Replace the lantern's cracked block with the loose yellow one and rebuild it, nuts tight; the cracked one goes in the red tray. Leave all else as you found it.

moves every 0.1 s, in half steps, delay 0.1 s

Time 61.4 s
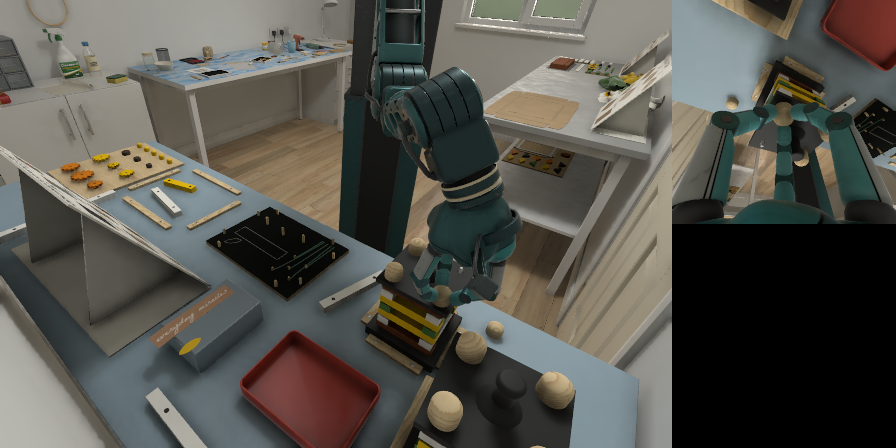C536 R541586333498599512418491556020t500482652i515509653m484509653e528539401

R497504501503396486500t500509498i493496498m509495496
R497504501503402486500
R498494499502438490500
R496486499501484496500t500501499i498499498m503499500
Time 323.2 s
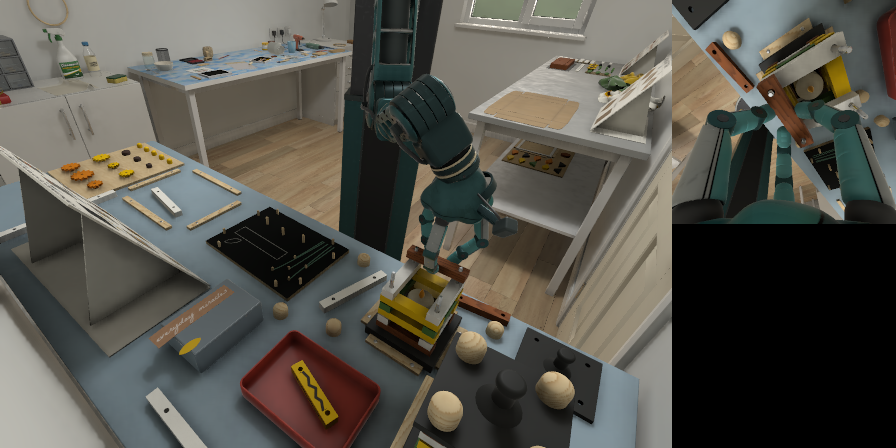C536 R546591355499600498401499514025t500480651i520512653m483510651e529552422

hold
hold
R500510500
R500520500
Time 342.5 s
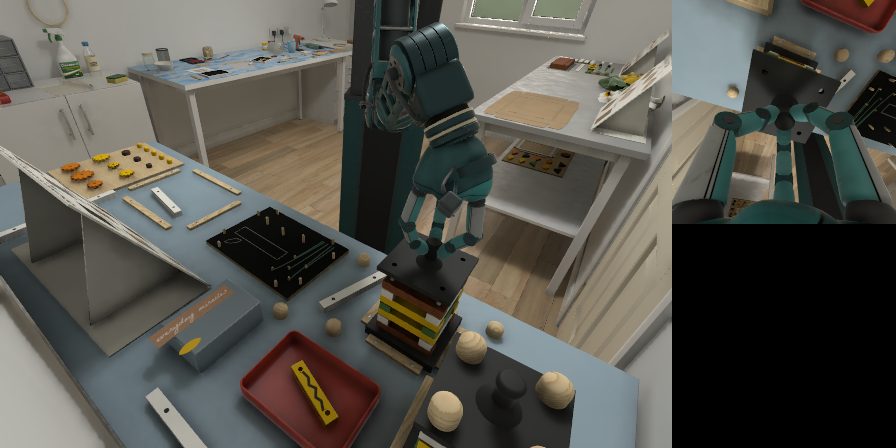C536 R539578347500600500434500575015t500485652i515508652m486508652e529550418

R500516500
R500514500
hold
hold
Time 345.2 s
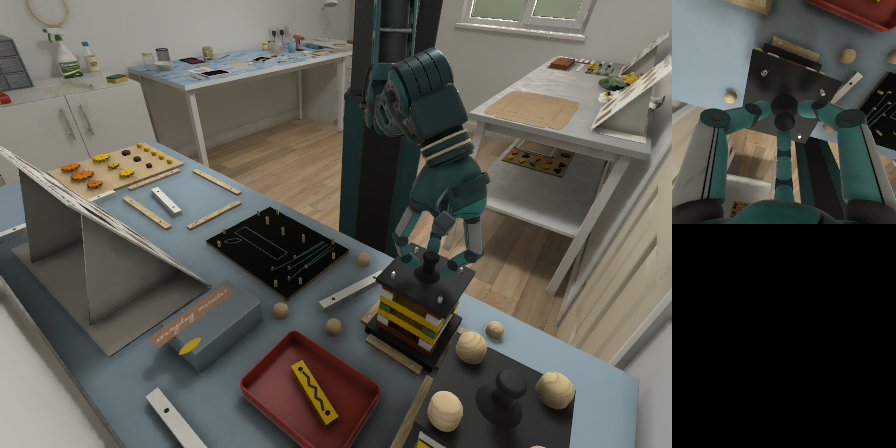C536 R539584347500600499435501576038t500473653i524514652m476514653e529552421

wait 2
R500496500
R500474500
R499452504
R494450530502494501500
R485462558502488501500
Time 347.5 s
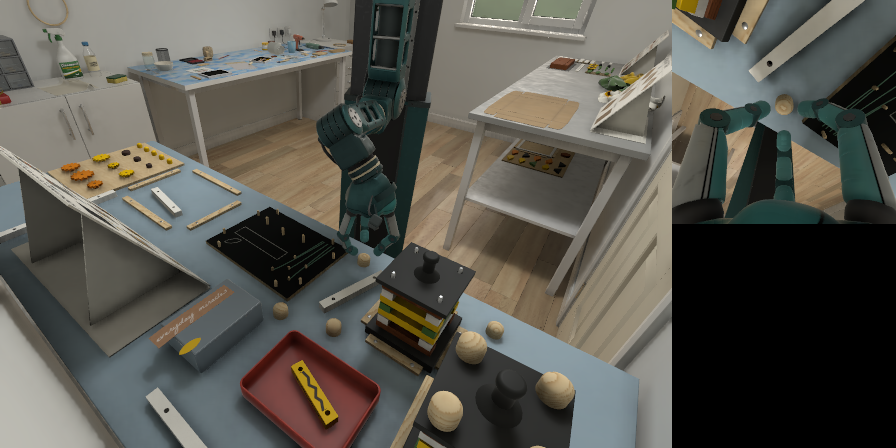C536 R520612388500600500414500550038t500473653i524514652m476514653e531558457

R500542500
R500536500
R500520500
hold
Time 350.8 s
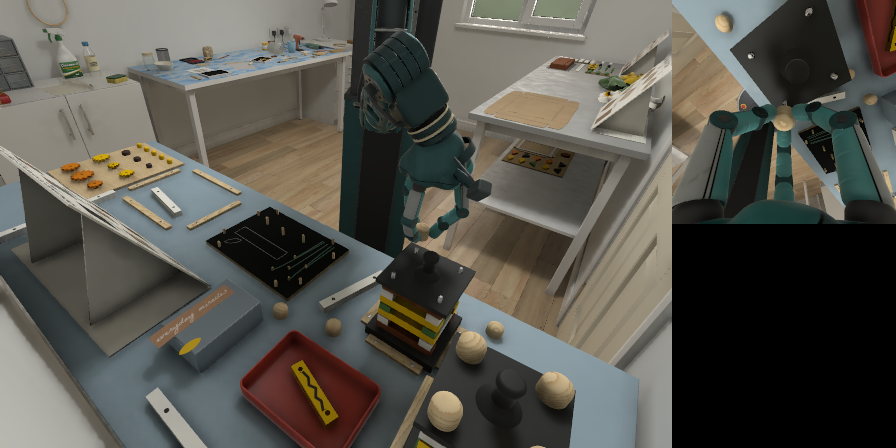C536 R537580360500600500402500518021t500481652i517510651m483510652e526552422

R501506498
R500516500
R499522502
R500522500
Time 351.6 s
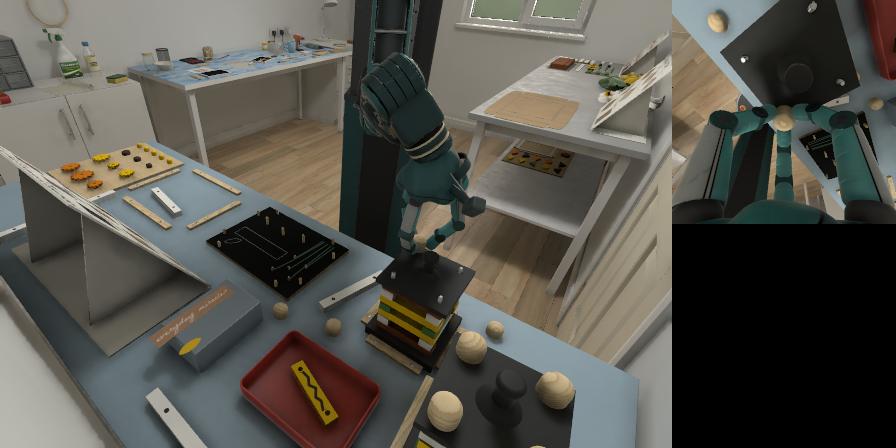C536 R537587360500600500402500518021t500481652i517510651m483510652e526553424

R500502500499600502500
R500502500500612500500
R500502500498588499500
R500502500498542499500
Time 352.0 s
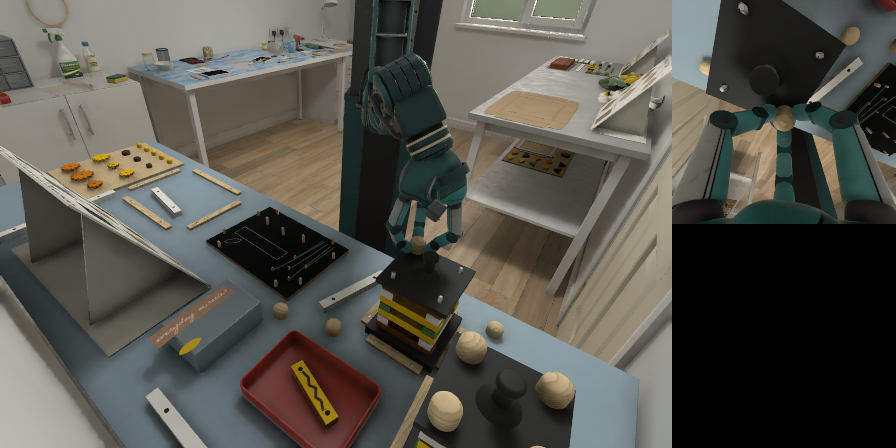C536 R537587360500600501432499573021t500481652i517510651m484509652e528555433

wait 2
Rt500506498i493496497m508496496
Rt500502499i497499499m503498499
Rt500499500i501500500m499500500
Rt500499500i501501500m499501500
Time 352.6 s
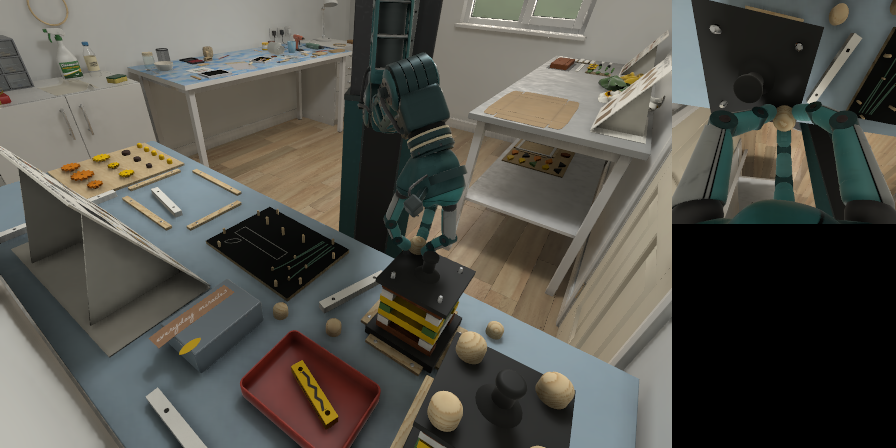C536 R537587360500600500447500584022t500481652i517510651m483510652e529556436

Rt500498500i501501500m498501500
Rt500498500i502501500m498501500
Rt500496500i503502500m497502500
Rt500496500
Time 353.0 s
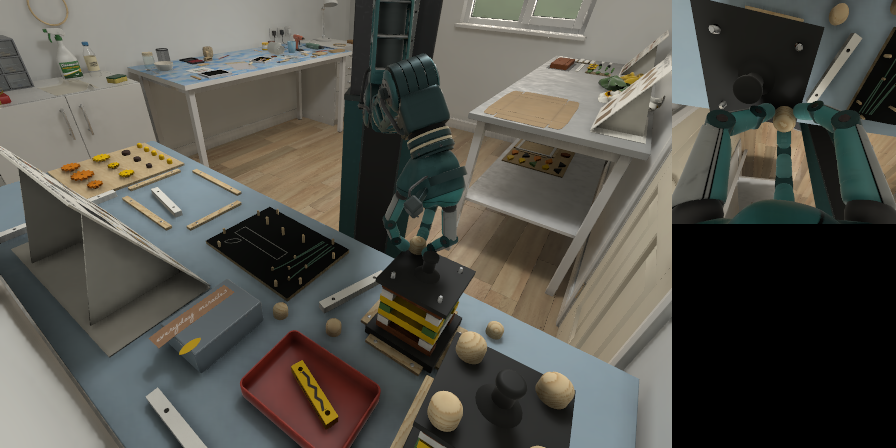C536 R537588360500600500446500584027t500479652i519511651m481511652e529556436

R500498500500502500500m497501500
Rt500498500
Ri501501501
hold
R500498500
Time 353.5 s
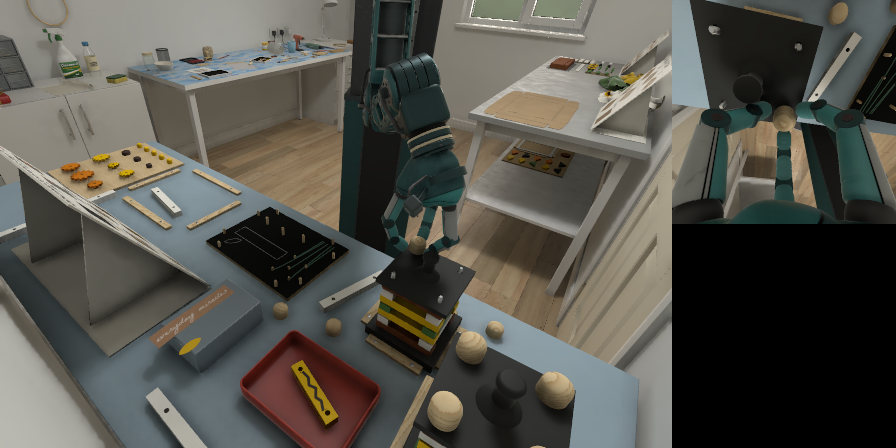C536 R537587360500600500447500585034t500475652i522513652m478513652e529556436

R500486500
R500476500500496500500
R500480500497474501500
R499490502494450500500
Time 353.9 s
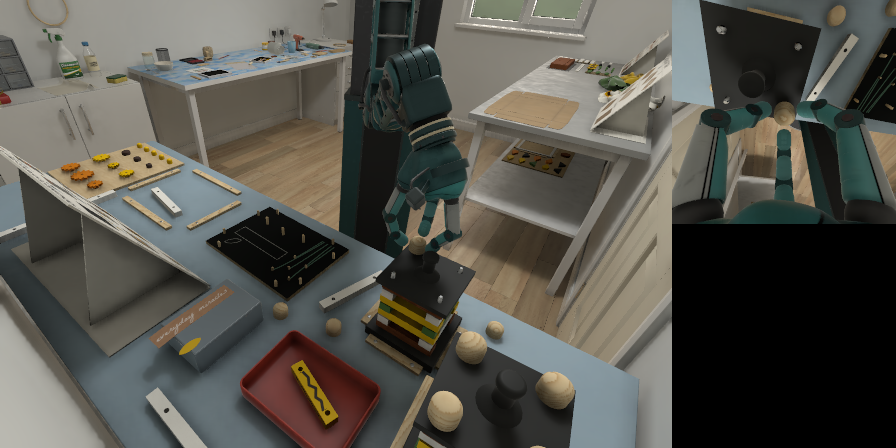C536 R537584360500600500444500583035t500474652i522513652m478513652e529556434

R499496502491438501500
R499498502491434501500
R499498502493432502500
R499498502492432504500
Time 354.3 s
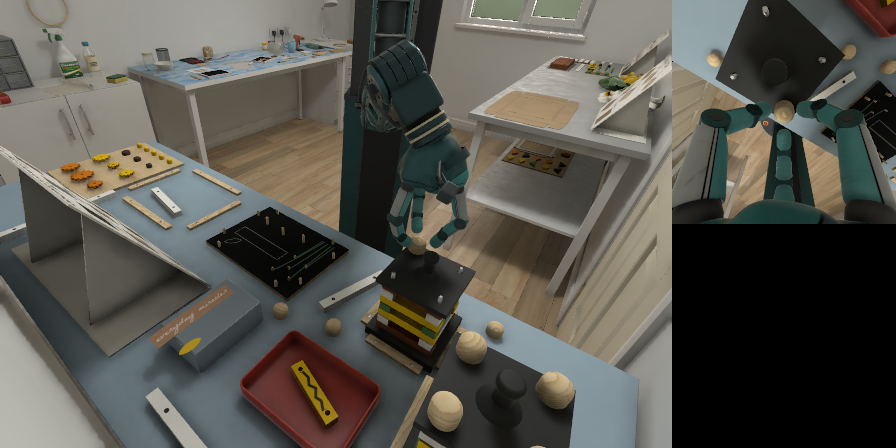C536 R537583360501600493413504548035t500474652i522513652m478513652e527555432

R499500502492436505500
R499498502492442504500
R499498502497466503500
R500500500499488502500
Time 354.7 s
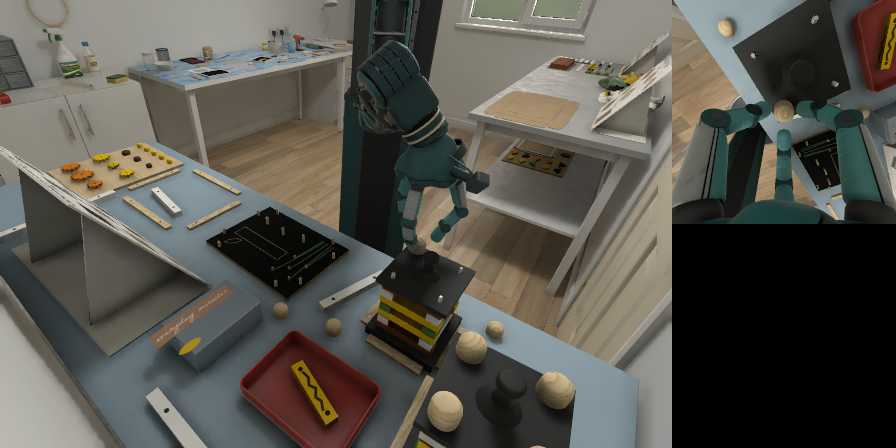C536 R537583361502599488400503509035t500474652i522513652m478513652e526554428

hold
hold
Rt500508500i491495500m508495500
Rt500510500
hold
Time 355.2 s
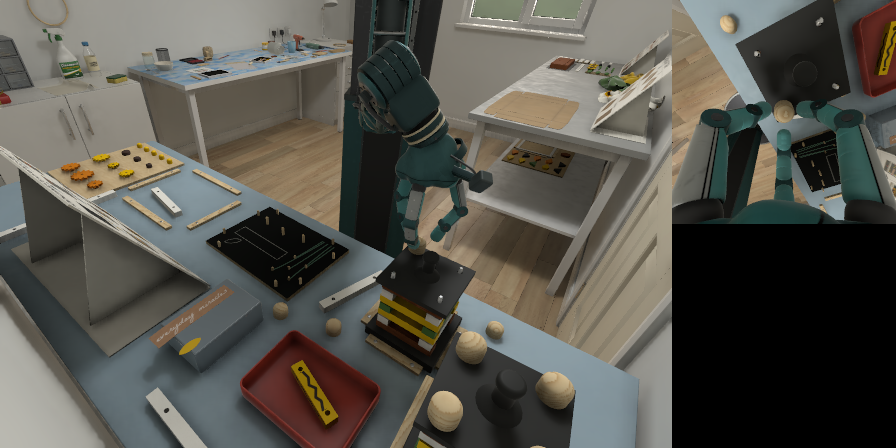C536 R537583361501599488400502503032t500476652i521512653m479512652e526554428

hold
hold
hold
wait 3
R500500500500496500500
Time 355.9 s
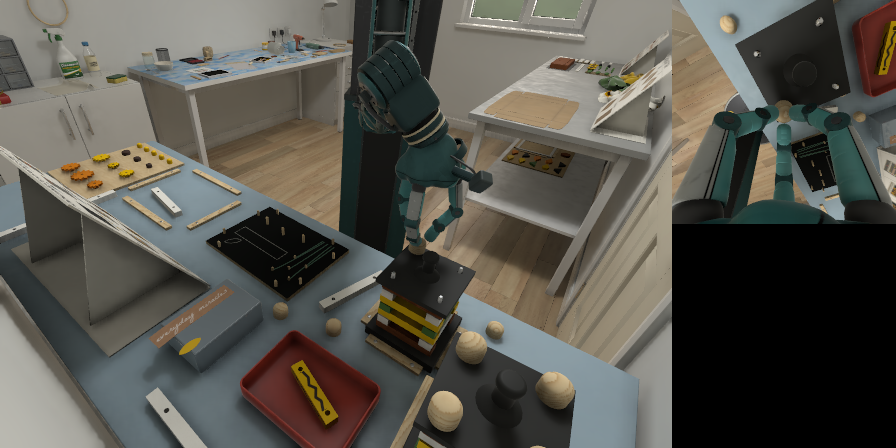C536 R537583361501599488400502503015t500484652i514508652m486508652e526554428

R500502500500494500500
R500510500500496500500
R501516498500506500500
R501514498501546496500
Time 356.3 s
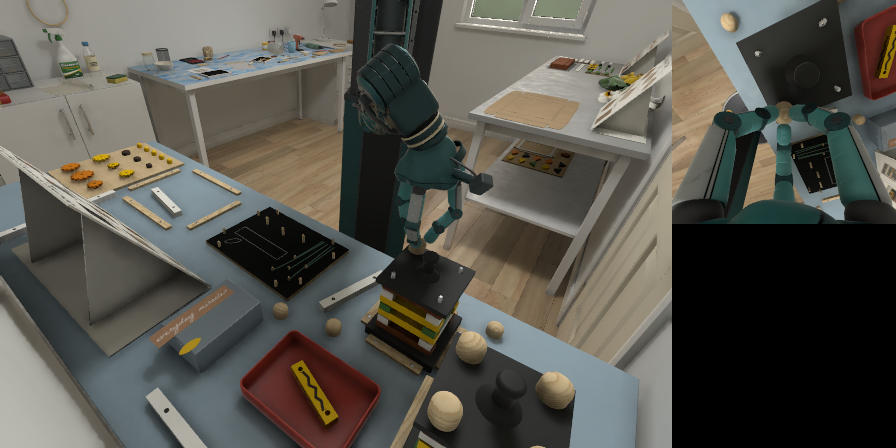C536 R537584360502599488400502501015t500484652i514508652m486508652e526554427

R500510500502588490500m501500501
R500508500503606486500t500500501m501499502
R500508500503610486500t500501501
R500508500500612487500m502499502
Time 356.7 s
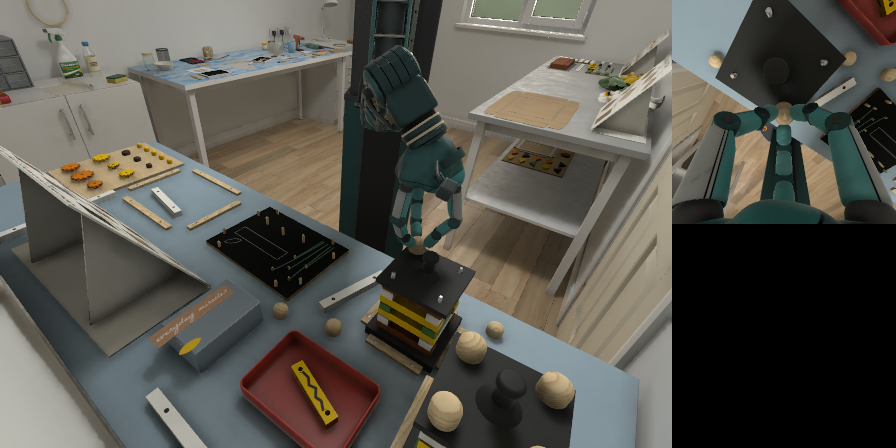C536 R537584361502599489420508560017t500483653i514508653m486508653e527556436

R500508500500606489500t500503499i498499499
R500500500499566491500t500504498i497498499
R500492500499516497500
R500492500500460506500t500501499i499500500m500500497
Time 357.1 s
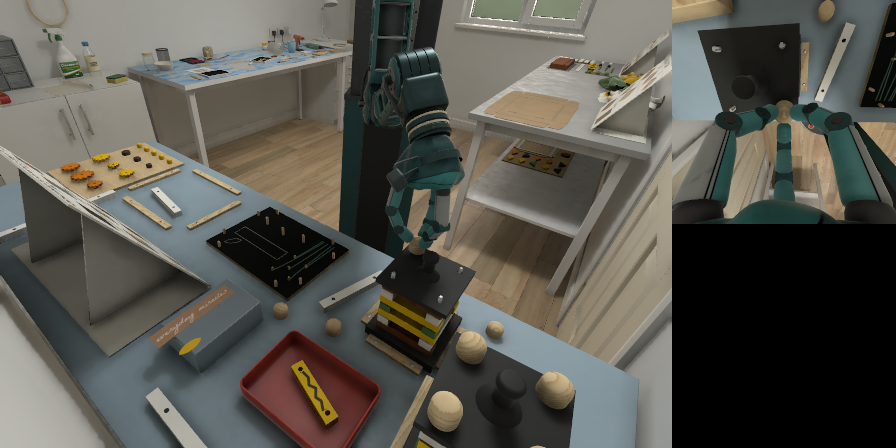C536 R537584361502599488468512594015t500484653i514508653m486508655e529557443

R500496500498414512500t500499499m498501497
R500498500498394512500t500498500m499500497
R500498500498390512500m499500500
R499500497500388513500
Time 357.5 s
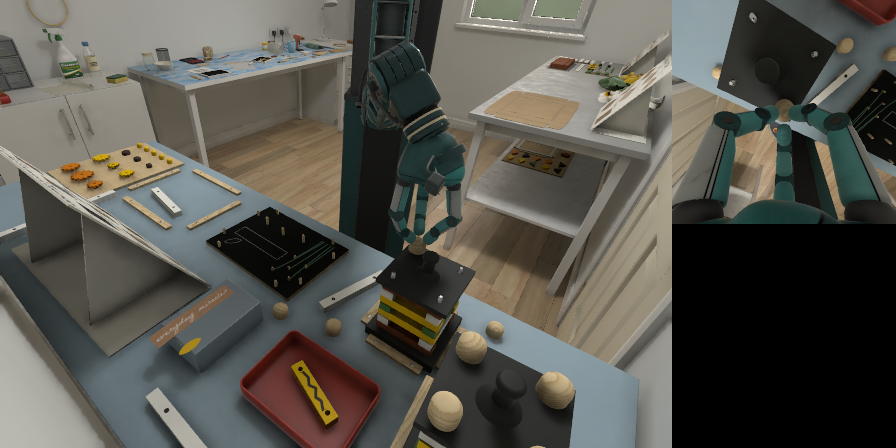C536 R537583361501599488418508557015t500484652i513508652m486508651e528557438

R499502497500396513500
R501510498500436506500
R501516498502484501500
R500512500502542494500
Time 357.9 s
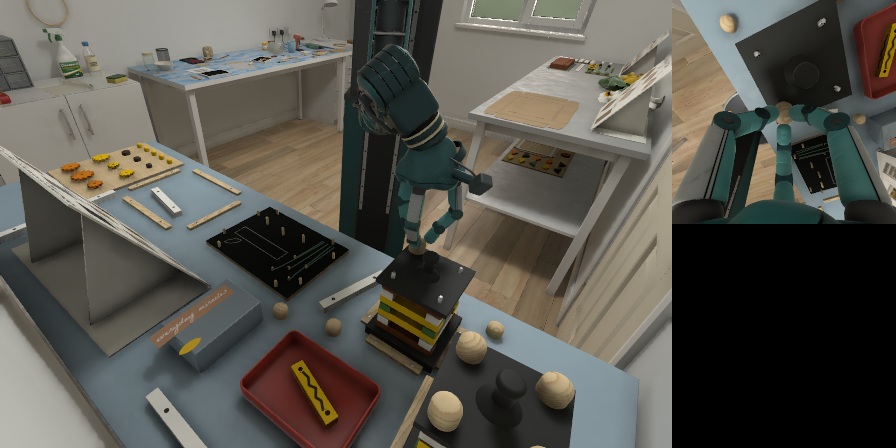C536 R537584360502599488400502501016t500484652i514508653m486508652e526554428

R500510500502588490500t500500501m501500501
R500508500502610488500
R501508498503614486500t500501501i498499499m502499502
R501508498503614486500t500502500i497498498
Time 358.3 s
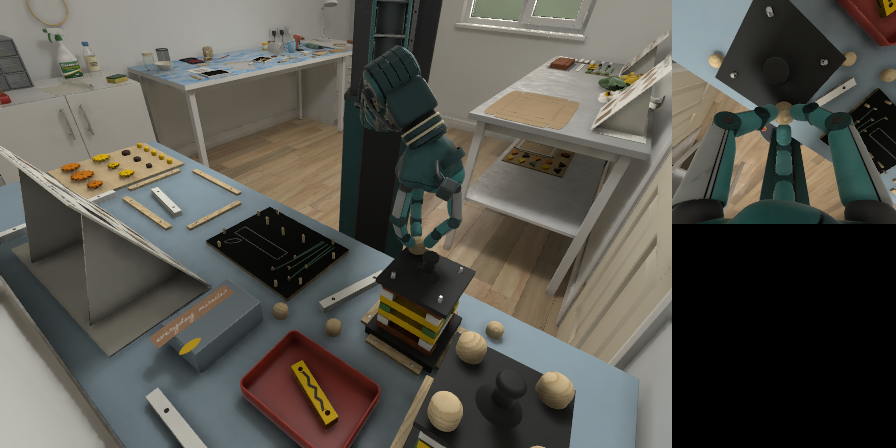C536 R537585361501599488414507551017t500483653i515509653m486508652e527556436

R500506500500606487500t500503500i496498498
R500498500498566493500t500504499i495497498m503498500
R500490500498518499500
R500492500498460506500t500501498i499500500m501499497
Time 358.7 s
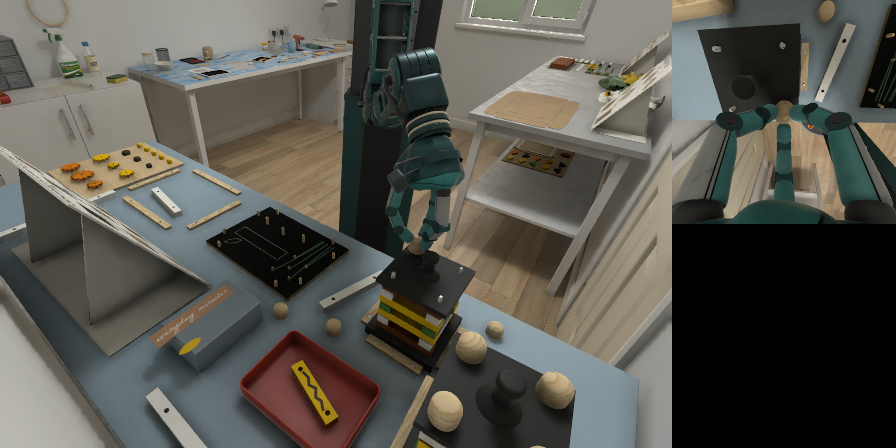C536 R537584361502599488467512594016t500484654i513508652m485508655e529557443

R500496500498414510500t500500497i501501501m499500496
R498498499500394513500t500498499i504502502m499500497
R499498497498390512500t500499500i502501501m499501500
R501500498498390512500t500499501
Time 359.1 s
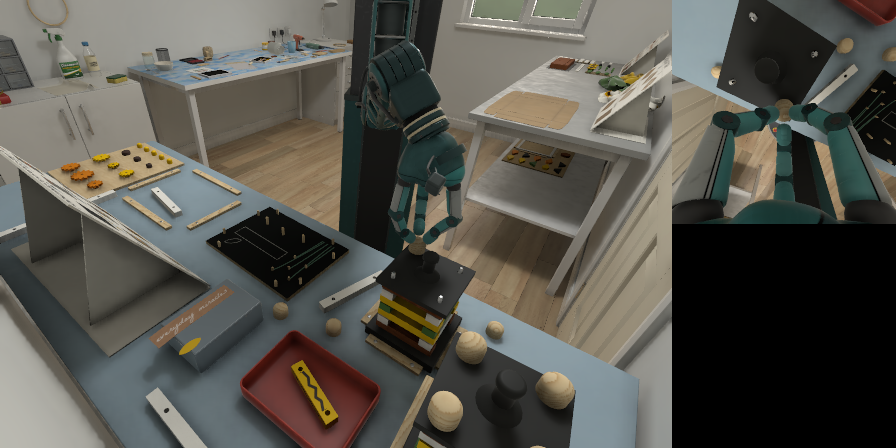C536 R537583361501599488418508557015t500484651i514508653m487508651e528556438

R501502498500398513500t500500501
R499508497499434508500m500500501
R499516497499484502500
R500514500502544494500i499500499
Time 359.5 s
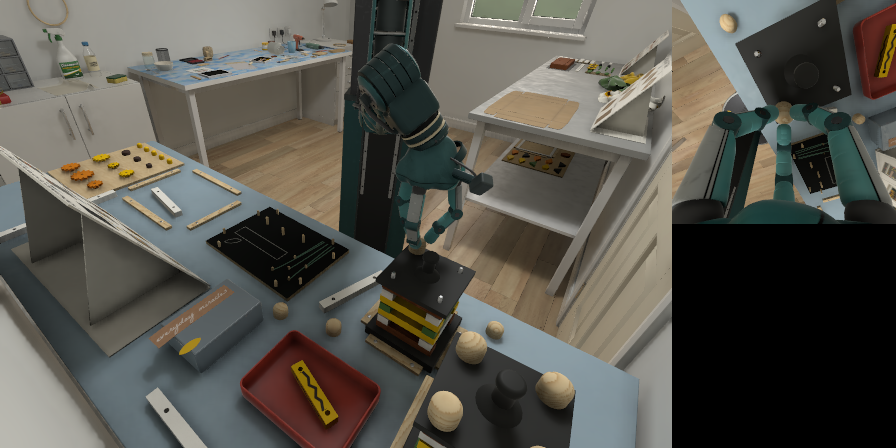C536 R537584360501599487400501501016t500484652i514508653m486508652e526554428

R500508500504588489500m501499501
R501508498503608486500i497498498
R501508498502614488500t500501500i496498498m503498500
R500508500500614487500t500502500i495497498m505497499
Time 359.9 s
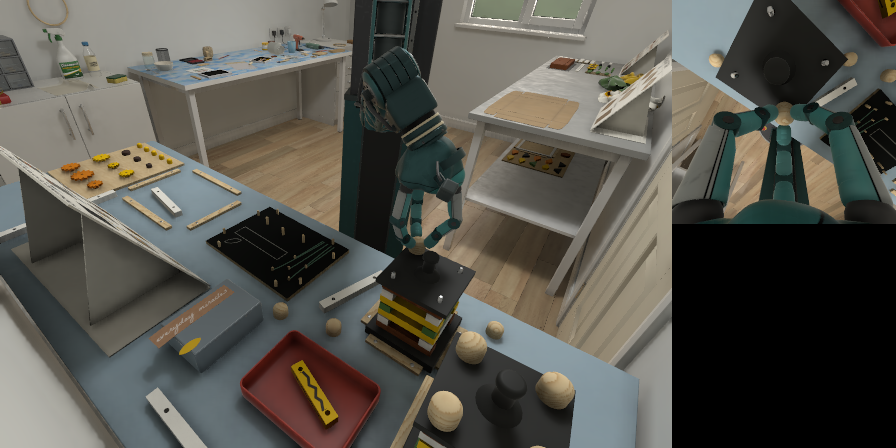C536 R537585361502599489420508559018t500483653i515509652m484509654e527556436

R500504500500606487500t500503500i494497499m507496498
R500496500499568491500t500504499i493496499m508495496
R500490500499518497500
R500490500498460506500t500501499i499500499m501500498
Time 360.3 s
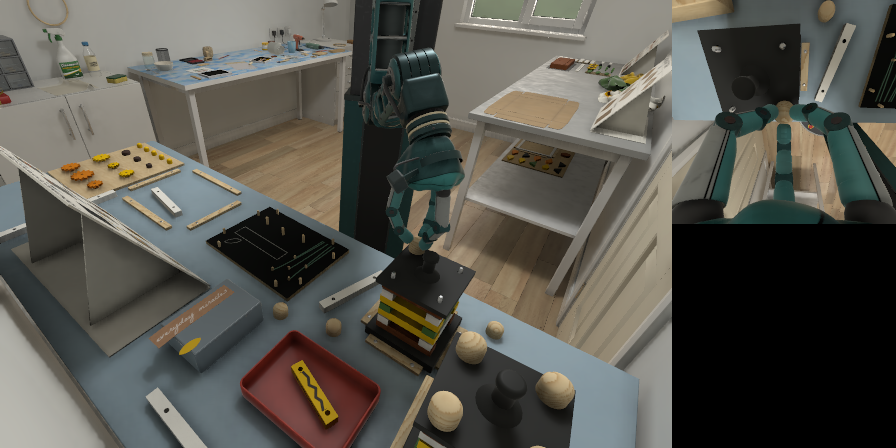C536 R537584361502599488467512594015t500484653i514508653m487508653e529557443

R500496500498416512500t500500498m498501499
R500500500498396512500t500498500i504502499m495503501
R499500497500390513500i502501500m497501501
R499498497499388515500m499500501
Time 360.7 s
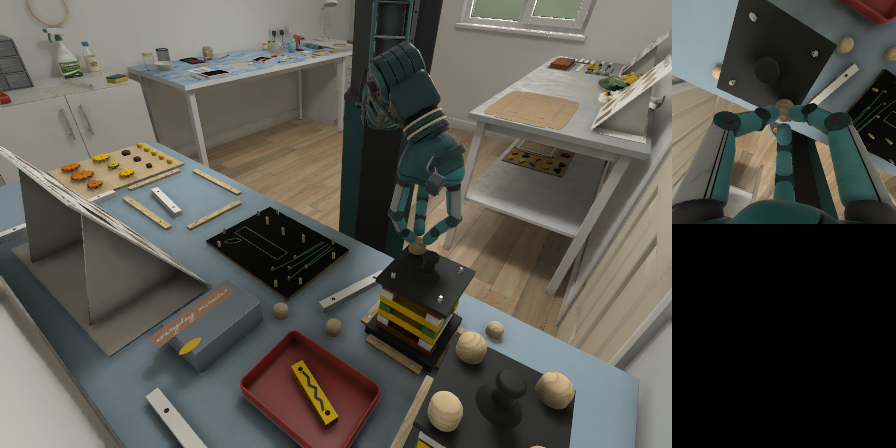C536 R537583361501599488425509565014t500485652i513508652m487508652e528557438

R499498497498396512500i500500501
R501498498500436506500
R500500500501478503500
hold
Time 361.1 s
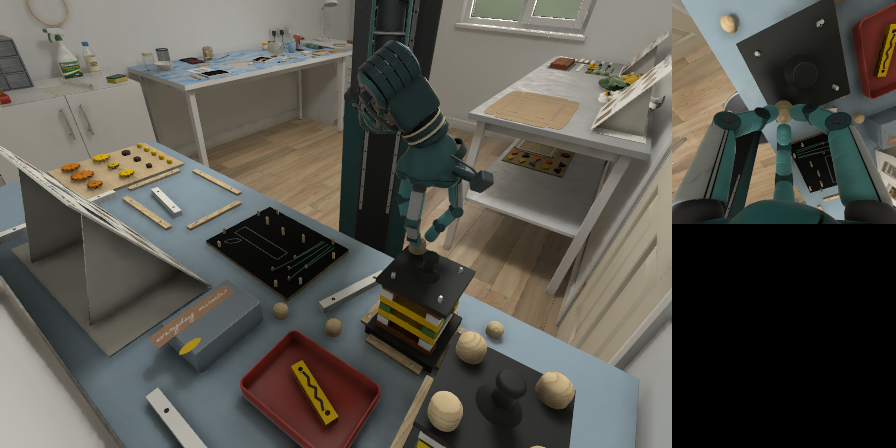C536 R537583360501599488400501500016t500484652i514508653m486508652e526554428

hold
R498510499
R499518497501508498500
R501514498500546494500
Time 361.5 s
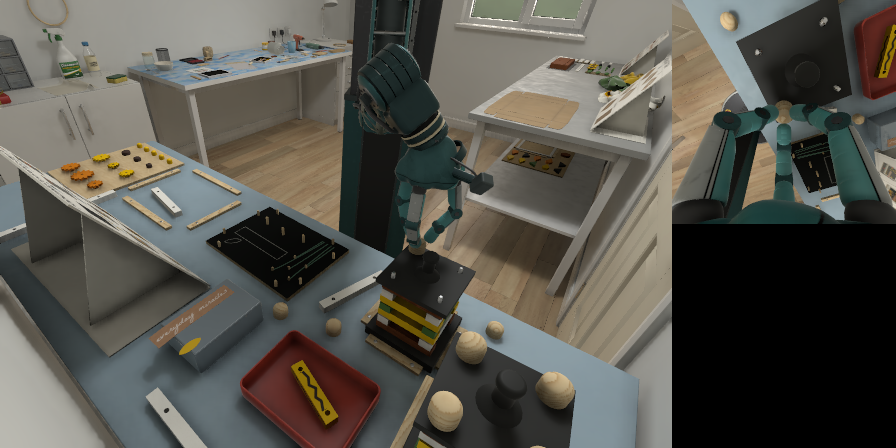C536 R537584361501599488400501501016t500484652i514508653m486508652e526554427

R500508500502588490500i499499499
R500508500502608488500t500502500i498499499m502499500
R500508500503612486500t500503500i497498499m503498500
R500506500501612485500t500504500i496498499m504498500
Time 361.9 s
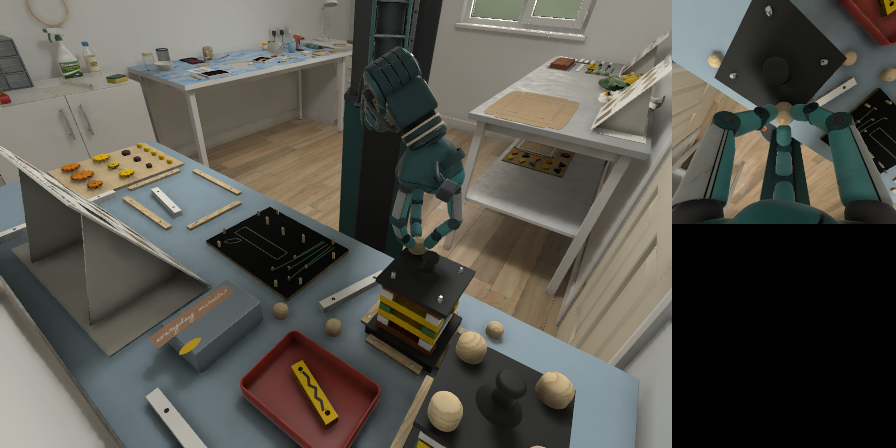C536 R537585361501599489420508560018t500483653i515509653m485509653e527556436

R500506500500604487500t500505499i495497499m505497499
R500498500498566493500t500506498i494497499m506496498
R499490502498518499500
R499492502500460506500
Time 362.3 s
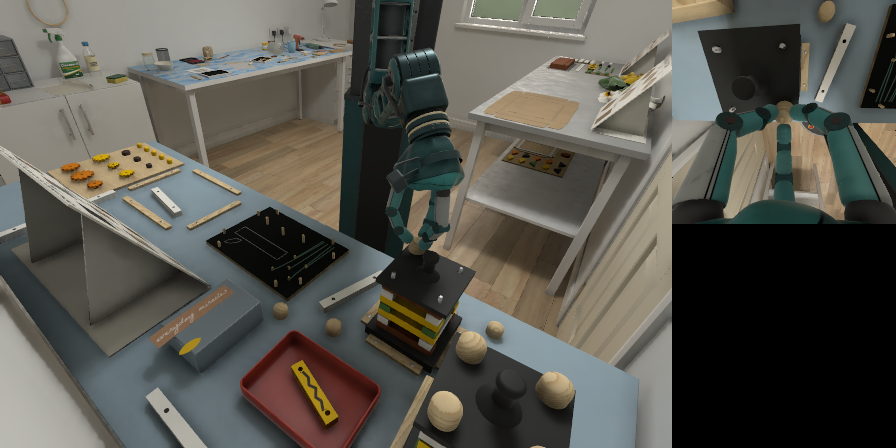C536 R537584361502599488468512594014t500485653i514508653m486508653e529557444

R500496500500414511500t500497499i502501499m498501499
R501498498498394512500t500492500i505503499m494503499
R501500498498388512500t500493501i506504500m494503500
R501500498500388513500t500499501i502501501m498501501
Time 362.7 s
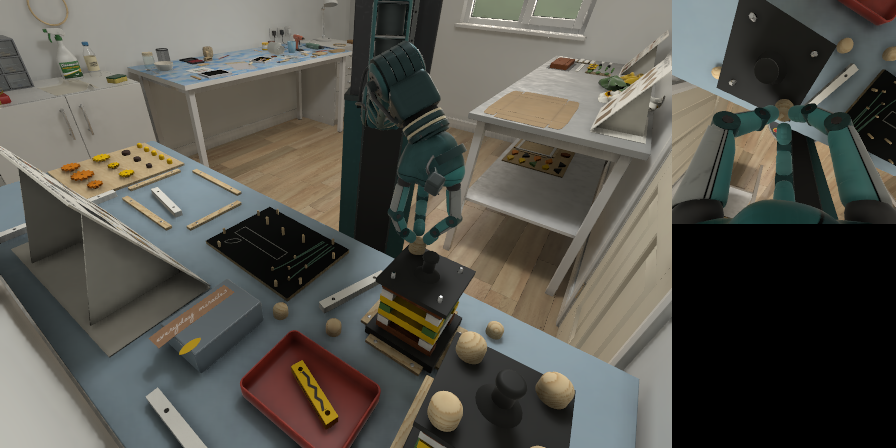C536 R537583361501599488418508557016t500483652i514508652m486508651e528557438

R499500497500396513500
R499508497500434506500t500503500i498499501m502499501
R501518498500486500500i498499500
R500514500502544494500
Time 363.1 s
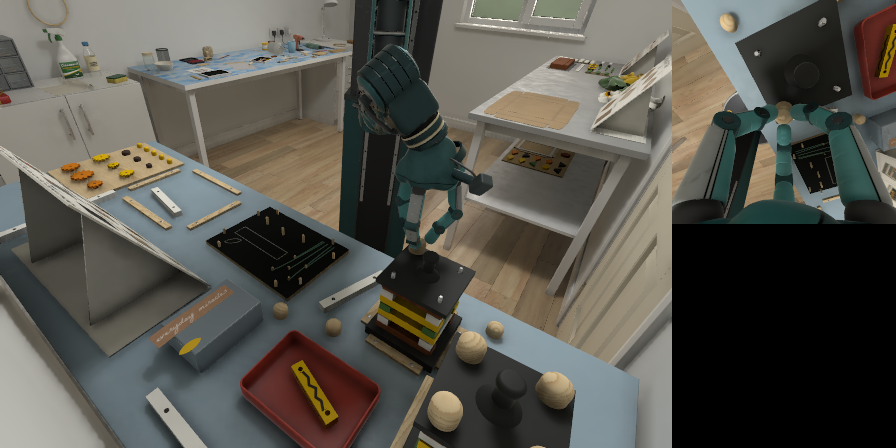C536 R537584360502599488400502500017t500483653i515509653m485509653e526554428

R500508500503588491500i498499499m502499500
R500508500502608488500t500502500i497498499m504498499
R500508500502614488500t500503499i495497498m505497498
R500506500501614485500t500504499i494497498m507496498
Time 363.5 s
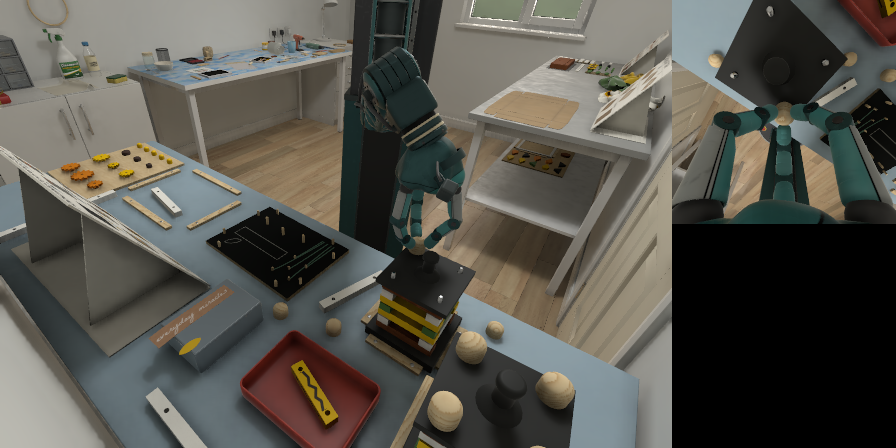C536 R537585361501599488414507550018t500483653i515509653m485509653e527556436

R500504500500606487500i493496498m508496497
R500496500498566493500t500505498i493496497m509495496
R499490502499518497500
R500492500501460504500
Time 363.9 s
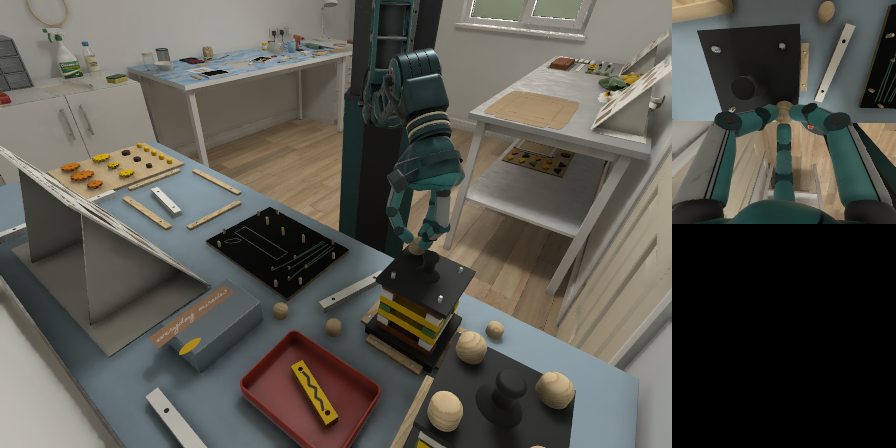C536 R537584361502599488467512594013t500485653i513507652m488507652e529557444

R501496498498414510500t500498501i502501501m496502501
R501498498497394514500i506503502m491505503
R501500498497388514500i509505503m488507504
R499500497498388512500t500499500i504502501m496502501
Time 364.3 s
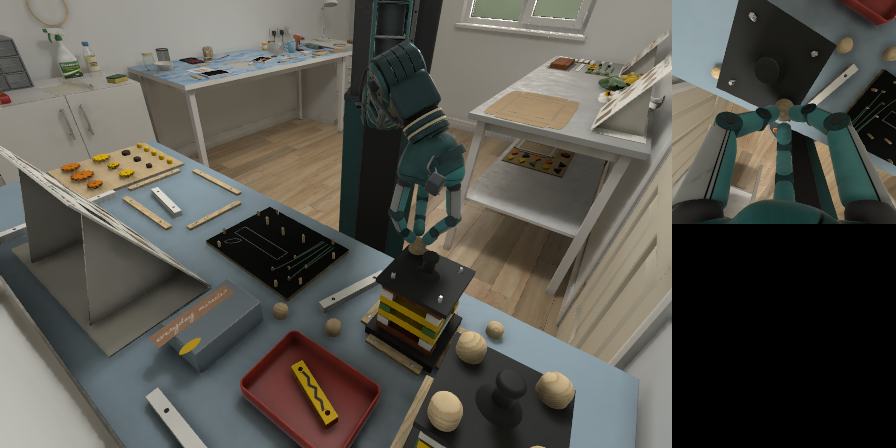C536 R537583361501599488418507557016t500484653i514508653m485509653e528557438

R499500497500398511500i499500500m502499500
R501508498500436506500i497498499m505497499
R501518498501484503500i497498499
R500514500502542494500m502499499
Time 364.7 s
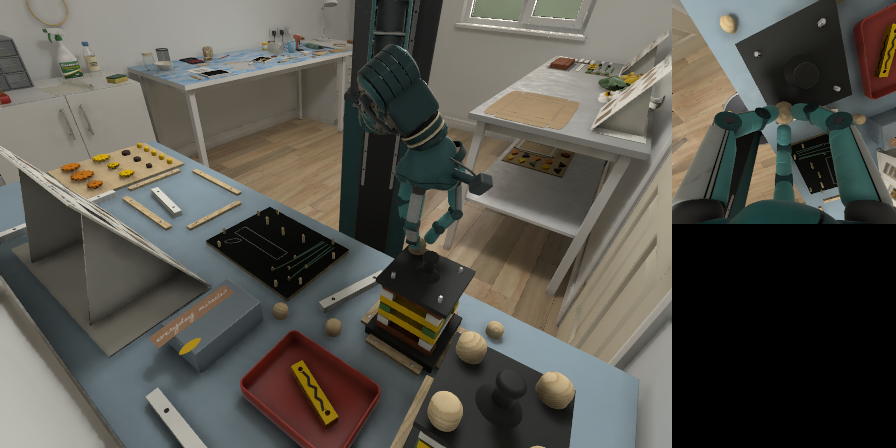C536 R537585360502599487400502501018t500484653i515509653m485509653e526554428

R500508500502588490500i498499499m504498498
R498506499502610488500t500501500i496498499m506496497
R500506500503614486500t500502500i494497499m508495496
R500506500501614485500t500504499i493496498m510495495
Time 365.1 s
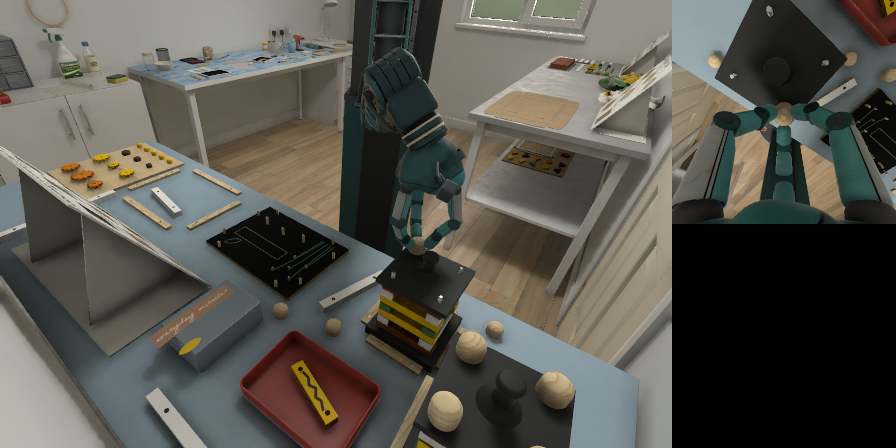C536 R537585361501599488420508559019t500483653i515509653m484509653e528556436

R500504500500606487500t500505498i492495497m511494494
R500496500499566491500t500506498i491495497m512493494
R499488502499518497500
R500490500500460506500t500501500i500500499m498501502
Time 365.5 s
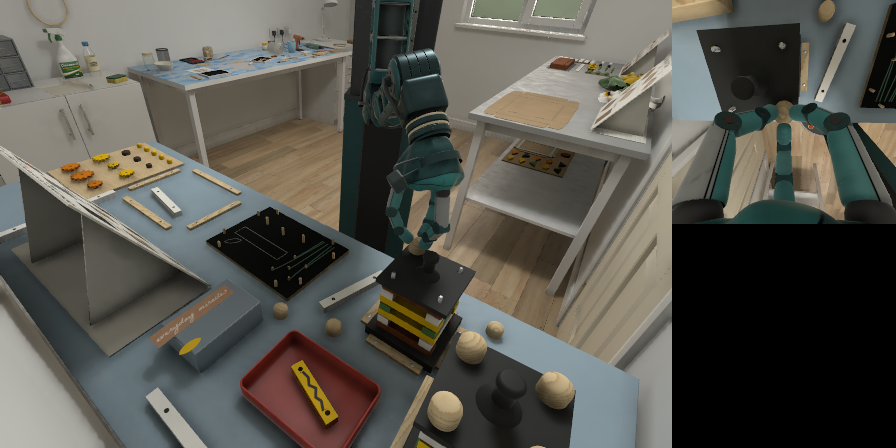C536 R537584361502599488468512594013t500484653i513507653m488507651e529557444

R501496498498414510500t500498500i503501500m494503504
R499500497498394512500i506504500m487507506
R499500497497390514500i503502501m495503502
R501500498498388512500i501500500m500500499
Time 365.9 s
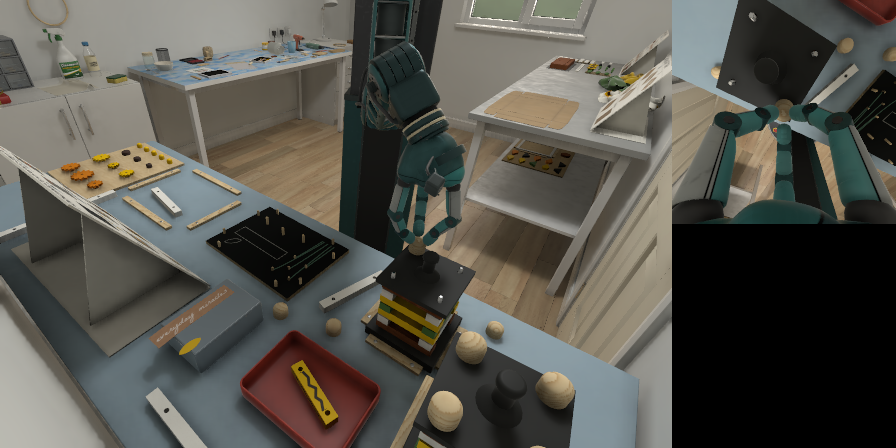C536 R537583361501599488418508557019t500484652i515509652m483510655e528557438

R501498498500396511500i499499500m504498498
R500498500500436506500
R500498500501478503500
hold
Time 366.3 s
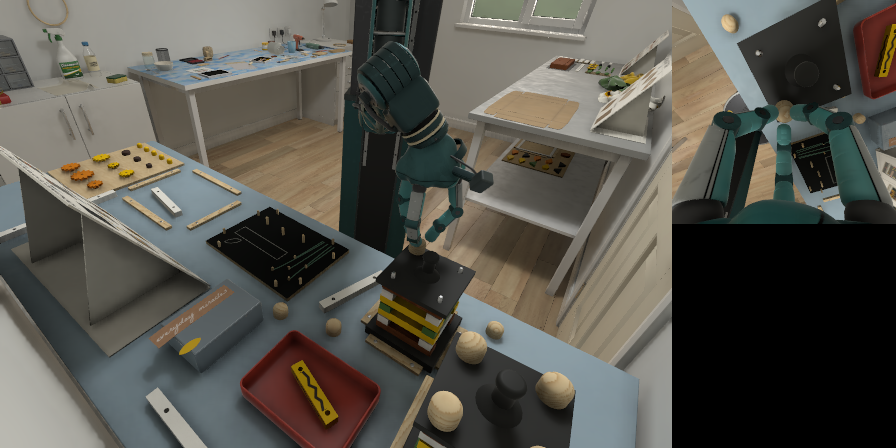C536 R537583361502599488400502500017t500484652i514508652m485509653e526554428

R500500500500500500500
hold
hold
hold
hold
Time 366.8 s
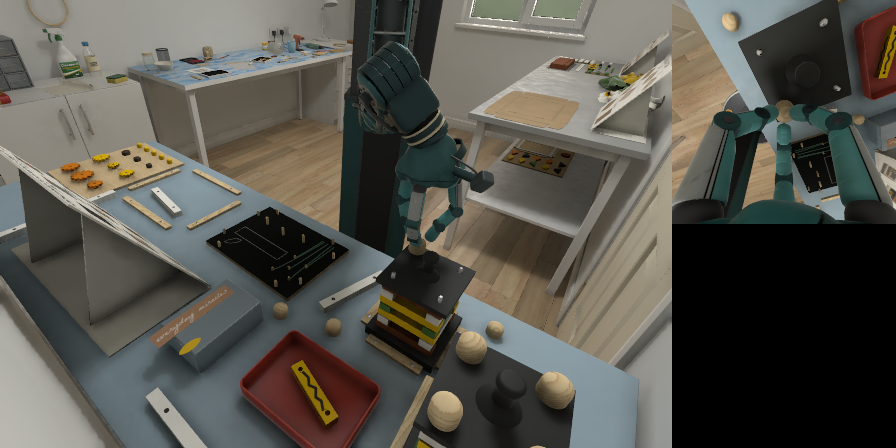C536 R537583361502599488400502500016t500484652i514508652m486508653e526554427

R498510499
R499518497500508500500
R501514498501546496500
R501508498502588490500t500501500i499499500m501499499
